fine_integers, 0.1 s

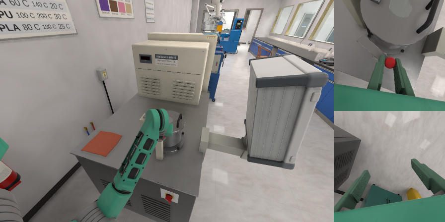R 378 -141 973, 0 0 -100, 0 -100 0, 104. L 444 533 1038, 30 44 -85, 83 -56 0, 21. Base. Head 63 35. Camera 239 79 1541, 37 74 -57, 89 -45 0
37772,-14108,97303,-31413,5,1,10400,44376,53296,103785,-24673,-13128,-7117,2137,0,0,0,11073,6055

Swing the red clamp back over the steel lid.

37782,-14040,97301,-31411,5,-6,10400,43890,53016,103786,-26083,-11005,-7521,9,16,18,3,11068,6054
